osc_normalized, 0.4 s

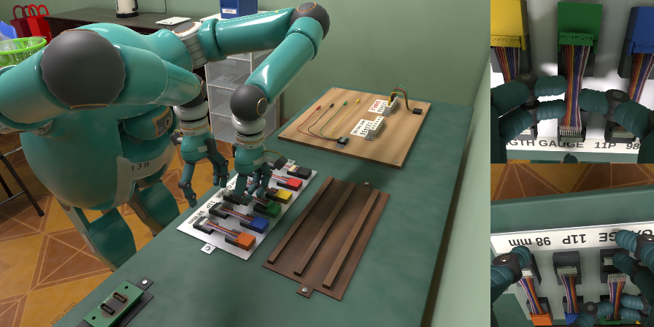R 321 -7 39, 11 -4 -99, -2 100 -4, 76, tips 0 -47 146, 12 46 147, -12 46 146. L 411 46 19, 0 0 -100, 7 -100 0, 8, tips 0 13 129, 12 -12 130, -12 -12 131. Base. Camera 804 -480 532, -52 67 -54, 81 59 -4

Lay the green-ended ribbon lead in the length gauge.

[0.012, -0.014, -0.039, 0.000, 0.000, 0.000, -0.19, 0.000, 0.000, 0.000, 0.000, 0.000, 0.000, 0.000, 0.000, 0.000, -0.037, -0.012, -0.023, 0.081, 0.011, 0.010, 1.00, 0.000, 0.000, 0.000, 0.000, 0.000, 0.000, 0.000, 0.006, -0.004, 0.000, 0.000, 0.000]
